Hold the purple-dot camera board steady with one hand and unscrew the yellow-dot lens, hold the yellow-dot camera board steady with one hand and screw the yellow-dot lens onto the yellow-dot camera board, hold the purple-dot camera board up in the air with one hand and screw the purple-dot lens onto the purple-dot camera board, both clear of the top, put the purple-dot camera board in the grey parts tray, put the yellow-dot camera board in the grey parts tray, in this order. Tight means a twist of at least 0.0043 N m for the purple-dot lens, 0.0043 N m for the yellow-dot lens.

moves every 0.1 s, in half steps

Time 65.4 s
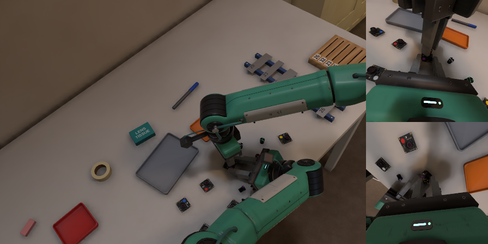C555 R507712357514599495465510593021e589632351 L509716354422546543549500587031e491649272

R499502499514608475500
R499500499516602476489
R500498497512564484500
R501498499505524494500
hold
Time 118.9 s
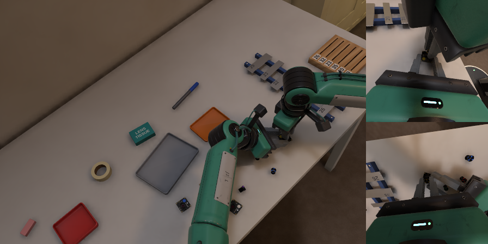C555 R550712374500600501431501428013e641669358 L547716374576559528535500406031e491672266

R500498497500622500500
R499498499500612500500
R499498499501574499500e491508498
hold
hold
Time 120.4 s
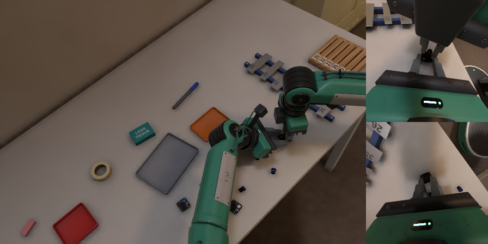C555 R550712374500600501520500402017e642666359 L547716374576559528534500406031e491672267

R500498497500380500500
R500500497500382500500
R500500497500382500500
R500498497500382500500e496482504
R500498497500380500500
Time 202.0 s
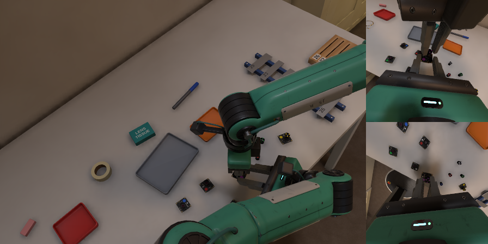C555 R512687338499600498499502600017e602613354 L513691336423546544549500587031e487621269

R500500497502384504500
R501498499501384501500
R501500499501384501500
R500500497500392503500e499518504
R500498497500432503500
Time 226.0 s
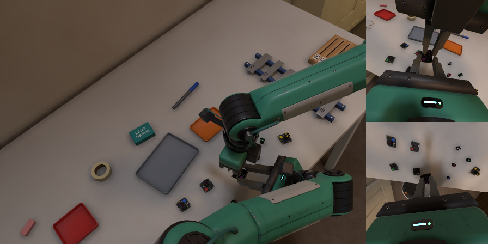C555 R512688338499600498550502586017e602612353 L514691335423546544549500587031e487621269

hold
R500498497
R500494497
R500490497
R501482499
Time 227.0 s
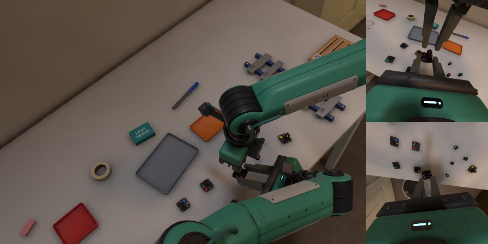C555 R512681339499600499551502586018e603609353 L513691336423546544549500587031e487621269

R538486536512520505524 L493496499
R557500553517530507500 L480492504500498500500
R569518567522538509500e569486513 L457486512501496499500
R574534574522540511500e573494514 L432484520501494499500
R575550575522542514500e575508515 L411486522501494499500
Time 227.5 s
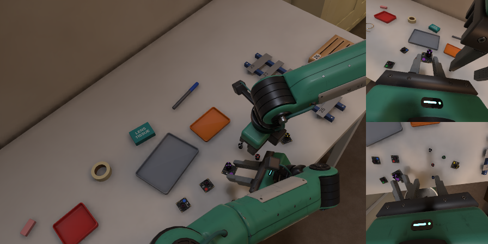C555 R527683354493599515573494569042e620605356 L505689338422546542547499588031e483619266

R575562575521542516500e572522516 L400492526501494499500
R574572574521540516500e565532515 L397500529503492500500
R574582571521538519500e557538514 L394512529503490497500
R561576557517532517500e548542513 L397526529501492499500
R545558540512522513500e536544511 L394538529503494500500
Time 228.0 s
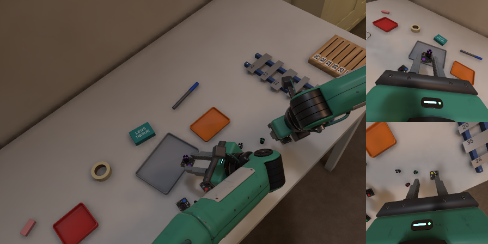C555 R546703373487593536592498539042e637613360 L478691346419546537540498592031e474621260

R525534523507514507500e517538507 L398548527503494500500
R509512508e504522504 L405556525501494499500
L423550520501494499500
L446540513
L471522506501498501500
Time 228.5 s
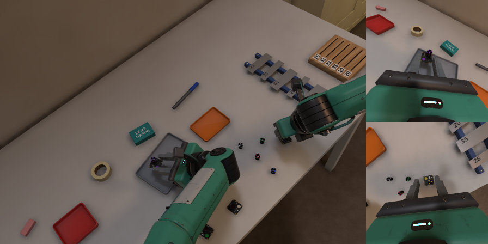C555 R549707376486591539594500533042e640618361 L455704353418547533535496594031e471632259

L490508502
hold
hold
hold
R501510499501500501500 L500510497
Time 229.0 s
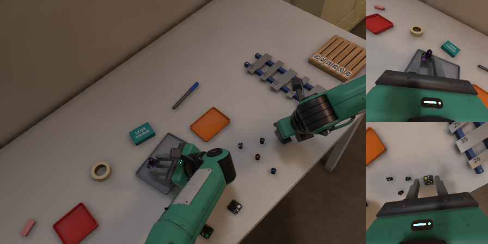C555 R549707376486591539594500533042e640618361 L454705353417546532535496594031e472633259

R501522499 L500524497
R501532501 L498534496499500499500
R500534500 L498534496
R500528500 L500528497
R500518497 L501520496
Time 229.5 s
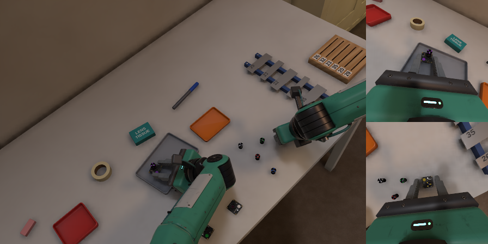C555 R549716377486591540594500533042e639622362 L454714353418547532535497594031e473639260

R500510497 L500510497
R500506497 L498506496
R500502497 L500502497
hold
hold
R500500497500500500481 L500500497500500500510
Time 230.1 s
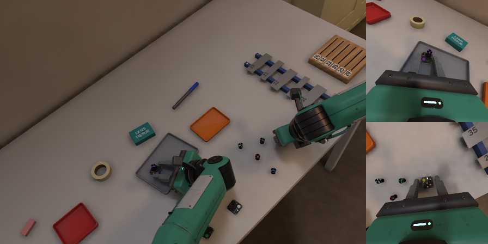C555 R549717377486591540594500533042e639623362 L454715353417546532535497594031e473640260

L500500497500500500509
hold
hold
R499496499 L500496497
R500488497 L500490497
R500476497 L502474494
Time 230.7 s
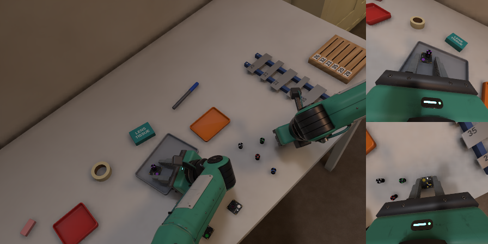C555 R549716377486591540594500533031e639623362 L454714353417547532535497594040e473640260

R500462497 L508456488
R489452498501494499500 L517440475
R470446495500486497500 L530430457
R441444491496472496500e461472495 L543432442
R413444490494458495500 L550442435
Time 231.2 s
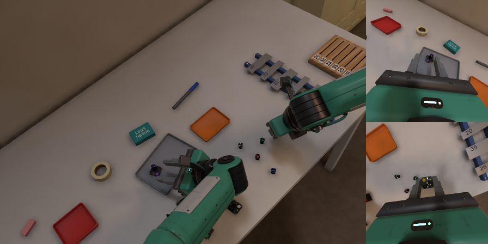C555 R541703376482592536589499546031e637617361 L462699343418546532535497594040e468628255

R390450488494448495500 L543460439e489462482
R383458487493444496500 L531478456
R380468487494442498500 L520488472
R380478487497442500500
R379490486497442503500
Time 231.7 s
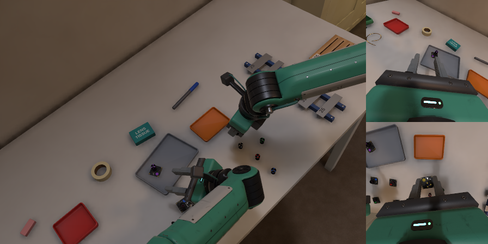C555 R510695373472594519554499584031e617618359 L468695335418547532535497594040e466622252

R379500486499440504500
R382512486500440506500
R380520487501442508500
R383530487502444510500
R387538488503446511500
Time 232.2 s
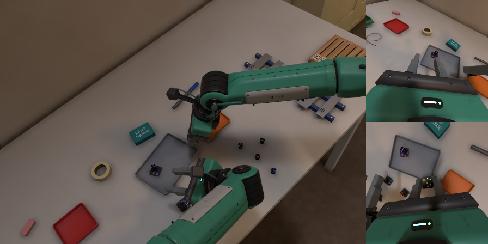C555 R478700370462593500504502600031e592632353 L468695335418547532535497594040e466622252

R406538489503454511500
R436530491505468510500
R464518495503482505500
hold
hold
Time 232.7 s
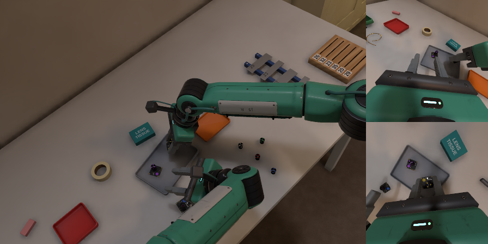C555 R466706368459591493483500599031e577643343 L467695335418547532535497594040e466622252

R504498498501500501500
hold
L501498499
R501504499
R503516500
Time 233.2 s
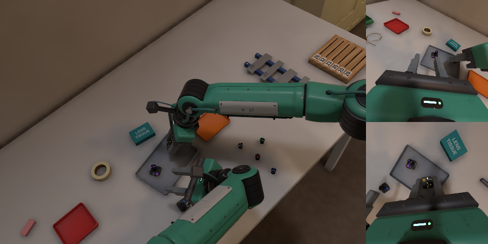C555 R466706368458591493483499599031e577643343 L467695335418547532535497594040e466622252

R504528498
R504536498
R504534498
R501524499
R501516499
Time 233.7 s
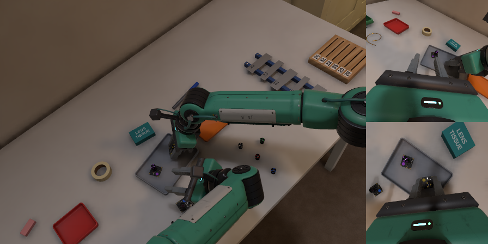C555 R466715368458591493483500599031e576648342 L468695335418547532535497594040e466622252

R503508497
R504504498
hold
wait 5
R504496498
hold
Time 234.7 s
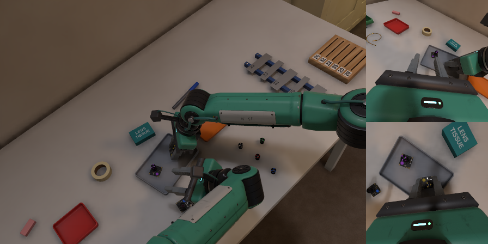C555 R466716369458591493483500599031e576649342 L467695335418547532535497594040e466622252

hold
hold
R501498499500500500510
R501498499500500500509
hold
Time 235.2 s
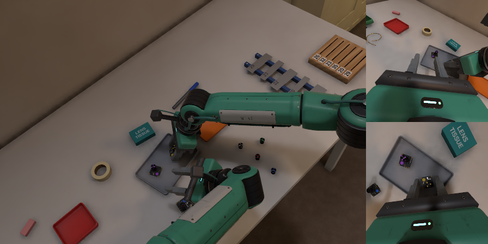C555 R466716369458591493483500599040e576649342 L467695335418547532535497594040e466622252

hold
R503494497
R503486497
R503476497
R504464498
R513450498
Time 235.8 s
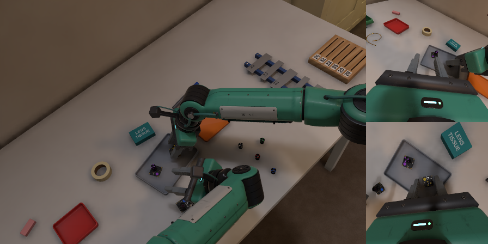C555 R466712369458591493483499599040e577647343 L467695335418547532535497594040e466622252

R525434496e528460522
R542418492e547444534
R562410491
R570410490
R570426490
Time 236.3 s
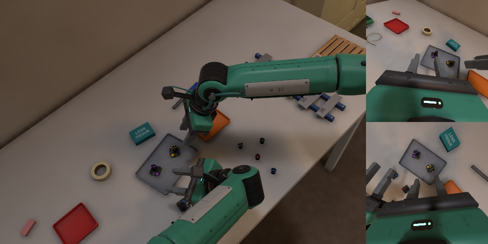C555 R480690367458590494484499599040e592632353 L468695335417547532535497594040e466622252

R559444491
R544464493
R527480494
hold
hold
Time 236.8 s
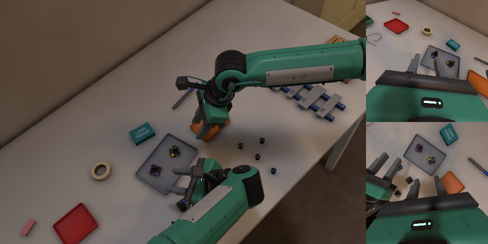C555 R487683366458590494483499599040e603626356 L468695335417547532535497594040e466622252

hold
hold
hold
hold
hold
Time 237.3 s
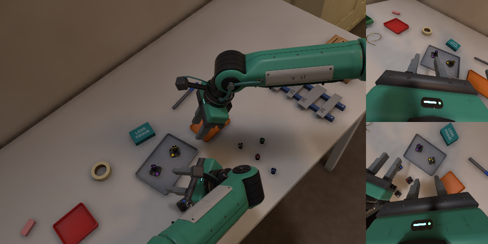C555 R487684366458591493483500599040e603627356 L468695335418547532535497594040e466622252

R501498499
hold
hold
hold
hold
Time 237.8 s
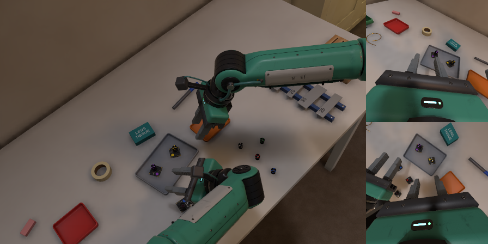C555 R487684366458591493483500599040e603627356 L468695335418547532535497594040e466622252

done
